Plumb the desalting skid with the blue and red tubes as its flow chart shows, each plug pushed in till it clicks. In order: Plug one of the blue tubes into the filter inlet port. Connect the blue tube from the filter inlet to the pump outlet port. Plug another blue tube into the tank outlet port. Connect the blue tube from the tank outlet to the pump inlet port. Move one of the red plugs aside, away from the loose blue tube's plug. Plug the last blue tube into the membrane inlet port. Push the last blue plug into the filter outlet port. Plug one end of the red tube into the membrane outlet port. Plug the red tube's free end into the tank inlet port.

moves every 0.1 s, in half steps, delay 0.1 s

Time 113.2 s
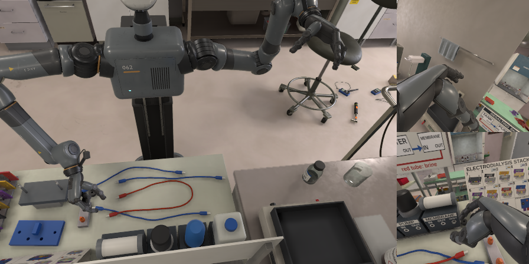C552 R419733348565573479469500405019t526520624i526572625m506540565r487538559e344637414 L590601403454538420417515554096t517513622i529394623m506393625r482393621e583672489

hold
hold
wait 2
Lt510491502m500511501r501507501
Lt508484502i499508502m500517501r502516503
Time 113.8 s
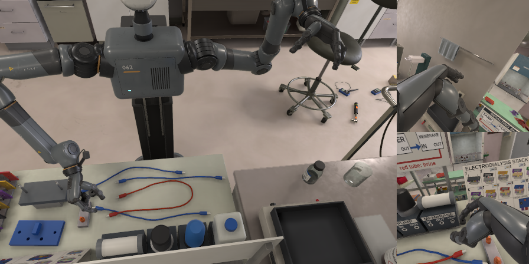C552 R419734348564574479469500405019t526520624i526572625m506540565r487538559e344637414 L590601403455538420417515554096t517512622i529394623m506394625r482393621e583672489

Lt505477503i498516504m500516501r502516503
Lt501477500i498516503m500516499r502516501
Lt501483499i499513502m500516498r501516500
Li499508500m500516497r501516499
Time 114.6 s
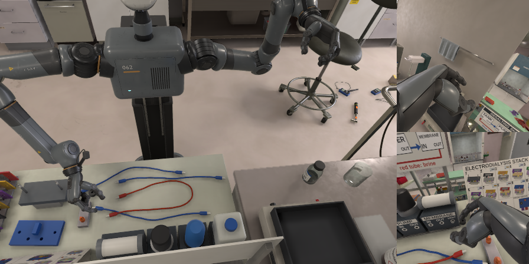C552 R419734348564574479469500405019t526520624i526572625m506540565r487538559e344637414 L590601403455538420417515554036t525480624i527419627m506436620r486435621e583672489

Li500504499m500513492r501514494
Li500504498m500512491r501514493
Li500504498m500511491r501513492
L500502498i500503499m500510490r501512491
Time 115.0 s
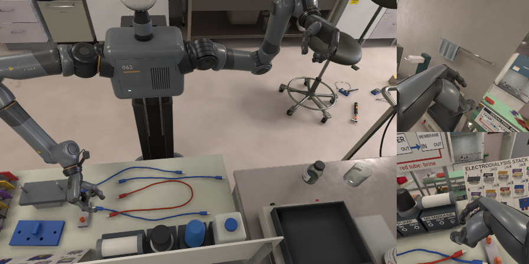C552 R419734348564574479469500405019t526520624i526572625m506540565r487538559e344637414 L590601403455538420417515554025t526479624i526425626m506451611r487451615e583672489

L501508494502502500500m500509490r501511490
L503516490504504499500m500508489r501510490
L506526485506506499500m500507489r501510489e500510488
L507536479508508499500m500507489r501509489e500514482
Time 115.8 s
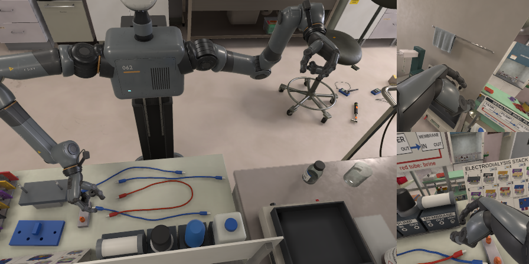C552 R419734348564574479469500405019t526520624i526572625m506540565r487538559e344637414 L591614395447547430424511564014t526480624i526428625m506471582r489477587e583676485

L491578450515524494500m500498496r500500495e496524469
L483586445517528494500m500498496r500499495e495528465
L474590442517532492500m500498496r500499496e495524461
L462596440515536492500m500498496r500499496e492530458
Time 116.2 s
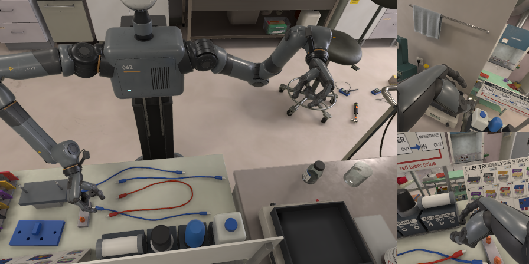C552 R419734348564574479469500405019t526520624i526572625m506540565r487538559e344637414 L588632384437557447439505579015t525480624i526428625m506469576r489476580e582681478

L448600438515540490500m500498496r500499496e490530454
L436602439514546490500m500497496r500498496e489528450
L423602439512550489500m500497496r500498496e485526446
L411602442510554489500m500497497r500498496e482526441
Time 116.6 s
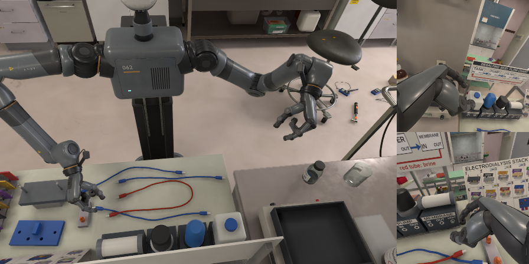C552 R419734348564574479469500405019t526520624i526572625m506540565r487538559e344637414 L575655372429567476468499595017t525480624i526428625m506465570r488474575e580687468

L396602446508560489500m500497497r500498496e480524439
L384600450504564488500m500497497r500498496e476524436
L372596458499566490500m500497497r500498496e472522436
L361594469497570492500r500498496e468520435
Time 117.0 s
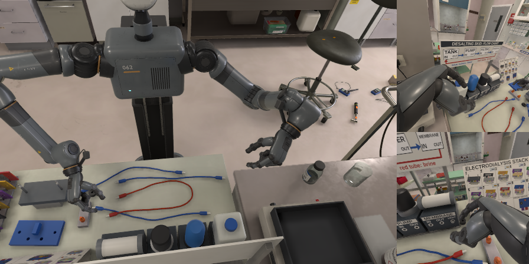C552 R419734348564574479469500405019t526520624i526572625m506540565r487538559e344637414 L552677361433573513514495599019t525480624i526428625m506461566r488471569e575693454

L353590480495572493500r500497496
L350586492493574495500r500497497
L348582504490576497500r500497497e459510434
L349578516488578496500r500497497e459504434
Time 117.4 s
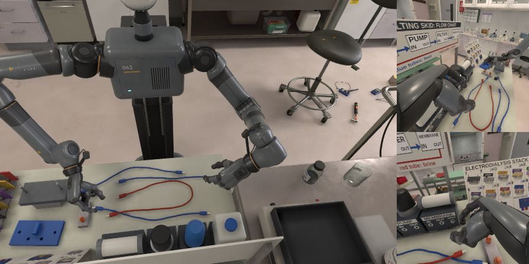C552 R419734348564574479469500405019t526520624i526572625m506540565r487538559e344637414 L520697359453577543564497576019t525480624i526428625m506460565r488468564e568697440

L355574531488580496500r500497497e456500436
L365572542488580498500r500497497e454498439
L376570552488578500500r500497498e451494443
L389568560488578500500e451490447
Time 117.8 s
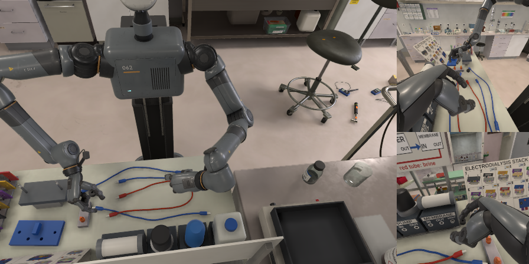C552 R419734348564574479469500405019t526520624i526572625m506540565r487538559e344637414 L491714367486582555597499525019t525480624i526428625m506460565r487464560e558697425

L407566564490576501500r500499499e452488449
L422566566492574499500e452486451
L441566567494572499500e452484455
L457562565496570499500e453480459
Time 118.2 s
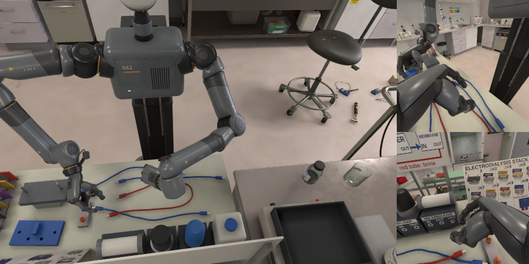C552 R419734348564574479469500405019t526520624i526572625m506540565r487538559e344637414 L474727379515585550597498475019t525480624i526428625m506460565r487462559e547694413

L472560561498566498500e454480464
L487558555499564496500e456480468
L500556546501560496500e460480470
L509550540503554494500e463478473
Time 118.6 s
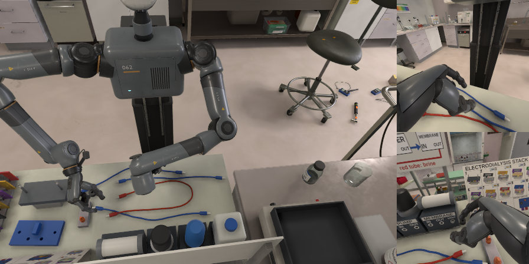C552 R419734348564574479469500405019t526520624i526572625m506540565r487538559e344637414 L469742392542585532567495426019t526480624i526428625m506460565r487462559e537690405

L518544533503550494500e465480477
L523540523505546493500e466480481
L528536516505542493500e468480482
L531530510505538493500e474482484
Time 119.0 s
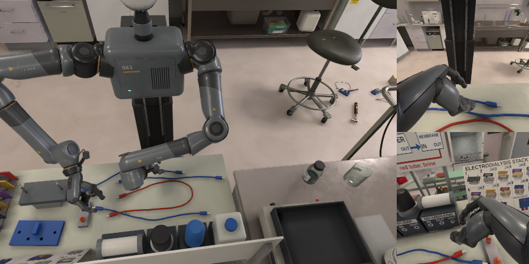C552 R419734348564574479469500405019t526520624i526572625m506540565r487538559e344637414 L474752398556581517535495406019t526480624i526428625m506460565r487462559e529685400

L531524506505534493500e475484489
L530520504505528493500e475486489
L526516500503524492500e481488491
L523512497503518492500e485490494
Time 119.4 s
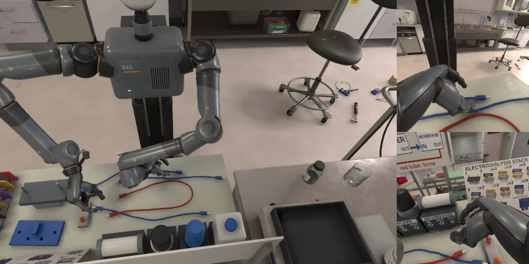C552 R419734348564574479469500405019t526520624i526572625m506540565r487538559e344637414 L481757398564577506511498401019t526480624i526428625m506460565r487462559e523682397

L519508496503514494500e487492494
L514506498503510496500e492494497
L510504499502508498500e494496497
hold
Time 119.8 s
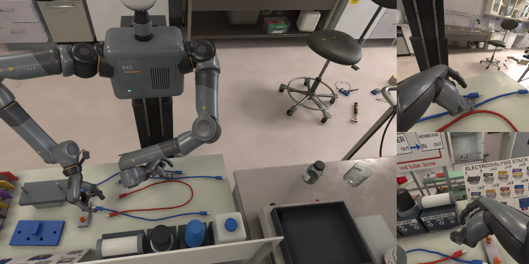C552 R419734348564574479469500405019t526520624i526572625m506540565r487538559e344637414 L485758398567574501501500400019t526480624i526428625m506460565r487462559e520680396

hold
hold
L511504508
L524510517e515490496
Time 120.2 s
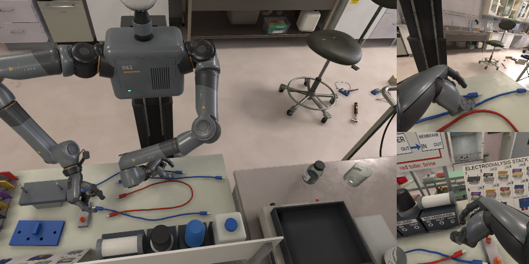C552 R419734348564574479469500405019t526520624i526572625m506540565r487538559e344637414 L485759398567574500500500400019t526480624i526428625m506460565r487462559e520680396

L531524522500502500500e509486493
L530536520e506500501
L518538513500502500500
L507534505
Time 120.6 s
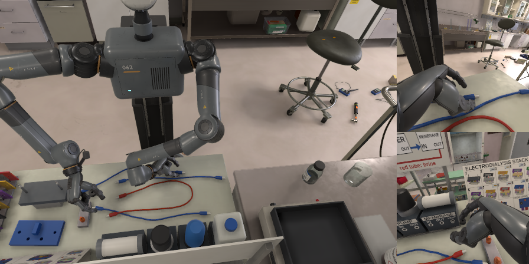C552 R419734348564574479469500405019t526520624i526572625m506540565r487538559e344637414 L491764401568574499499500400019t526480624i526428625m506460565r487462559e523678396

L501526504
L500516502
L502510500
hold
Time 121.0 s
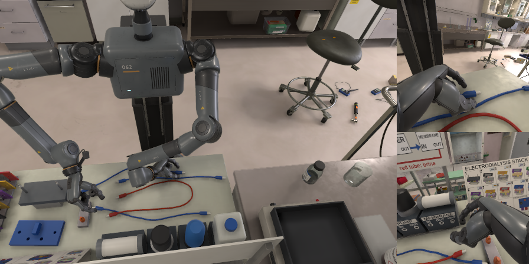C552 R418734348565574479469500405019t526520624i526572625m506540565r487538559e344637414 L491769402568573498498499400019t529480623i526428625m506460565r487462559e521681397

hold
L506502501
L506496501
hold
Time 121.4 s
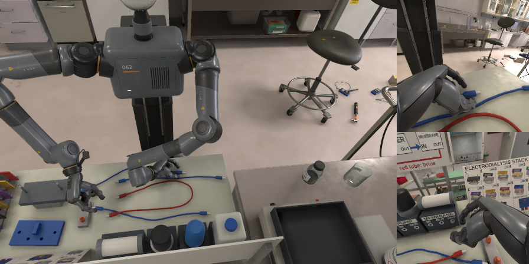C552 R418734348565574479469500405019t526520624i526572625m506540565r487538559e344637414 L492768402568574498498499400019t528480624i526428625m506460565r487462559e521681397

hold
hold
Lt499496500i499505500
Lt498483501i499507501
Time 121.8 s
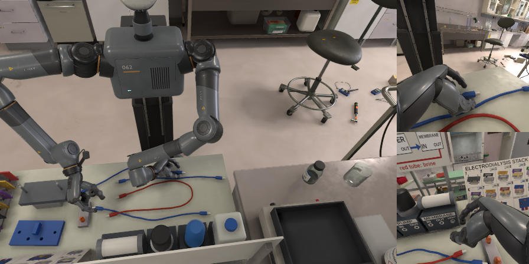C552 R419734348565574479469500405019t526520624i526572625m506540565r487538559e344637414 L492768402568574498498500400019t527480624i526428625m506460565r487462559e522681397

Li499507501
Li499508500
Lt500493499i499508499
Lt500495499i499507499
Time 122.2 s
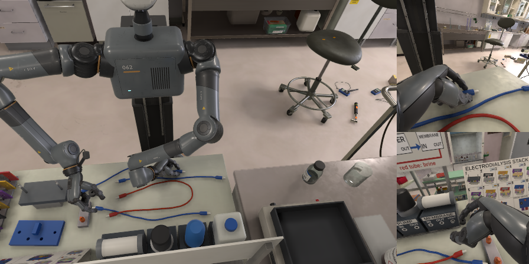C552 R419734348564574479469500405019t526520624i526572625m506540565r487538559e344637414 L492768402568574499498500400000t525464625i525437626m506460565r487462559e522681397

Lt501494497i499511497
Lt501495497
hold
Lt501490496
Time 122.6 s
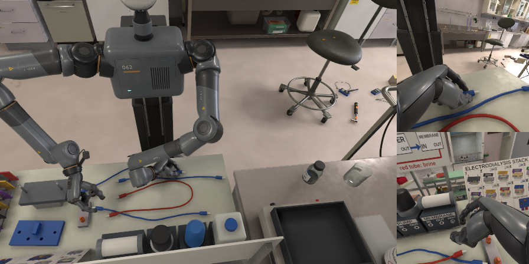C552 R419734348564574479469500405019t526520624i526572625m506540565r487538559e344637414 L492768402568574499498500400000t525465624i525440625m506460565r487462559e522681397

Lt501486496
Lt502482495
L500498500
L500488500
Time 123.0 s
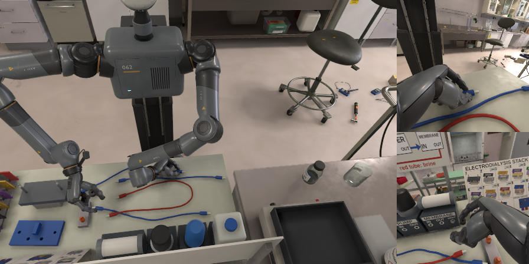C552 R419734348564574479469500405019t526520624i526572625m506540565r487538559e344637414 L492768402568574499498500400000t525463624i525439626m506460565r487462559e522681397

L500474498498502500500
L501452490496512499500
L505438480496522501500e502442474
L505444476496530501500e490432472
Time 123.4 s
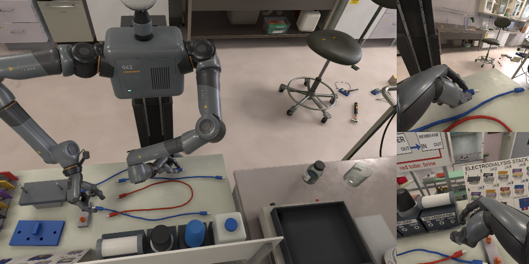C552 R419734348564574479469500405019t526520624i526572625m506540565r487538559e344637414 L492761400567574493492498400000t526461624i525437626m506460565r487462559e524677395

L506456473496534501500e489444480
L506466469494534503500
L509472465494536503500e505474493
L512478459494536503500
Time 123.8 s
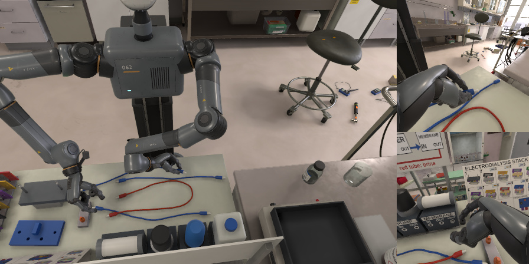C552 R418734348565574479469500405019t526520624i526572625m506540565r487538559e344637414 L493752394563574476471494405000t526461624i525437626m506460565r487462559e522665391

L512484457494536503500
L510488457495536505500
L510492455495536505500
L512496453495536505500
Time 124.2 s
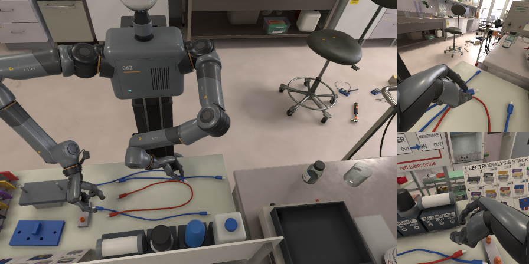C552 R419734348564574479469500405019t526520624i526572625m506540565r487538559e344637414 L495748383549575456443489418000t526461624i525437626m506460565r487462559e524660390

L512500455495536505500
L512502453495536507500
L512506453495536507500
L512508453497536508500
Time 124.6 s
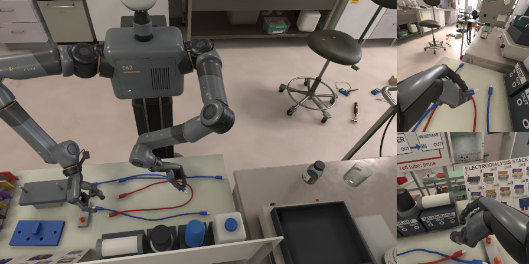C552 R419734348564574479469500405019t526520624i526572625m506540565r487538559e344637414 L497748374534575443426484435000t526461624i525437626m506460565r487462559e527655389

L512510453497536508500
L512512453497536508500
L512514453497536508500
L512518453499536506500
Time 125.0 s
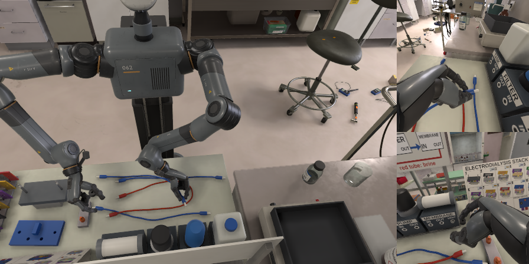C552 R419734348565574479469500405019t526520624i526572625m506540565r487538559e344637414 L499750362511575435411478460000t526461624i525437626m506460565r487462559e531651389

L513524451499534506500
L511528451499522506500
L508530457499512504500
L505520475
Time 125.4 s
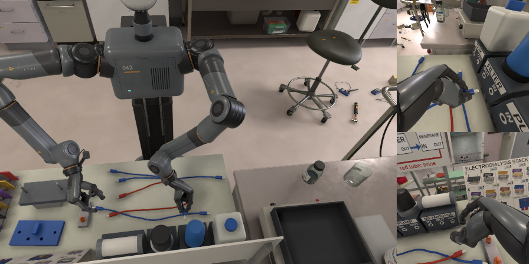C552 R419734348564574479469500405019t526520624i526572625m506540565r487538559e344637414 L501756351495575434405475479000t526461624i525437626m506460565r487462559e534649390

hold
hold
hold
hold
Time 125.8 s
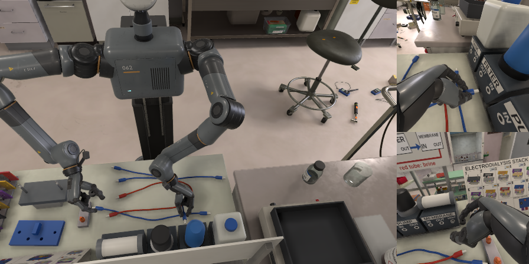C552 R419734348564574479469500405019t526520624i526572625m506540565r487538559e344637414 L501758349493575434405475481000t526461624i525437626m506460565r487462559e534651390

hold
L499496490502502500500
L498492482504504501500
L499490480504504501500
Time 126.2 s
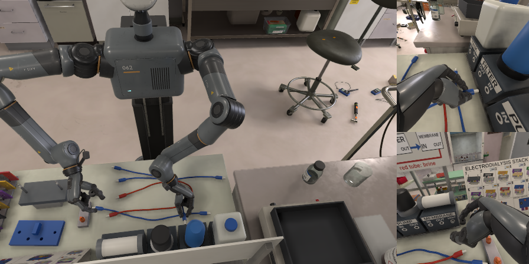C552 R419734348564574479469500405019t526520624i526572625m506540565r487538559e344637414 L501757348493575435405475481000t526461624i525437626m506460565r487462559e534651390

L498490482504504501500
L500494484504502501500
L502498486
L502500488
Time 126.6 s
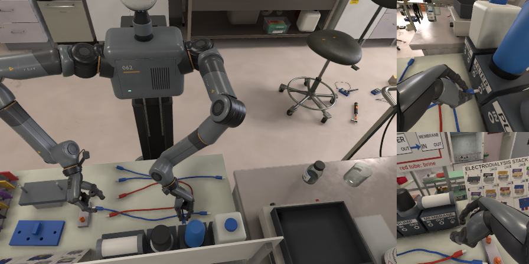C552 R419734348564574479469500405019t526520624i526572625m506540565r487538559e344637414 L501755344491577437405475483000t526461624i525437626m506460565r487462559e534649390

L501500490
L501500494
hold
hold
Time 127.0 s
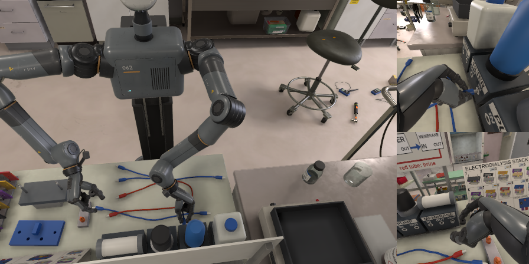C552 R419734348564574479469500405019t526520624i526572625m506540565r487538559e344637414 L501756342491577437405475482000t526461624i525437626m506460565r487462559e534649390

L501500494
L500500488
L500498486
L500498484t499504501
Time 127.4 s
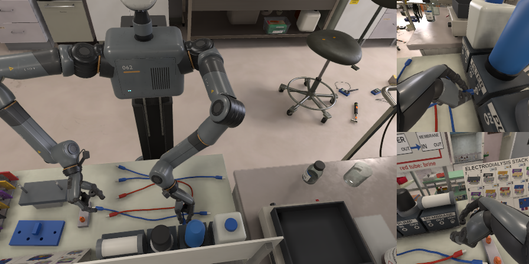C552 R419734348564574479469500405019t526520624i526572625m506540565r487538559e344637414 L501756341491578438405475482000t525461624i525437626m506460565r487462559e534649390

Lt499505502
Lt500506502
Lt501501500
Lt502496498
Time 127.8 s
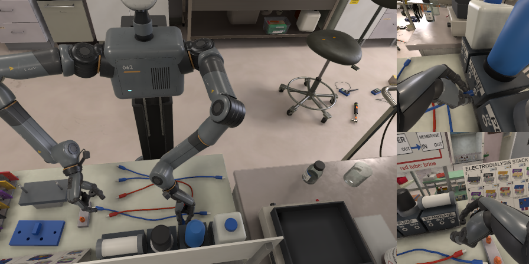C552 R419734348564574479469500405019t526520624i526572625m506540565r487538559e344637414 L502755340492578438405475482000t524468626i525442625m506460565r487462559e534649390

Lt502492497
L495498489
L496498485
L496498481t499494500
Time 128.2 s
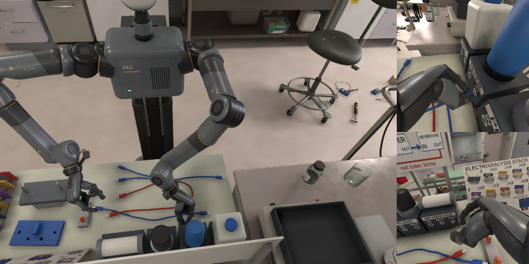C552 R419733348564574479469500405019t526520624i526572625m506540565r487538559e344637414 L501755340492578438405475482000t525465624i525441625m506460565r487462559e534649390

L497498477t499492499
L497500479t500491499
L495500481t501490498
Lt503491497
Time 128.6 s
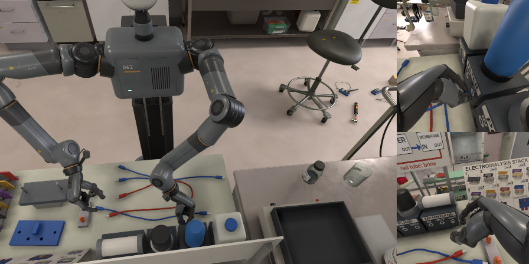C552 R419733348564574479469500405019t526520624i526572625m506540565r487538559e344637414 L502755338492578438405475482000t523462625i525440625m506460565r487462559e533649390

L496500483t504496497
hold
hold
L497500494t499502501
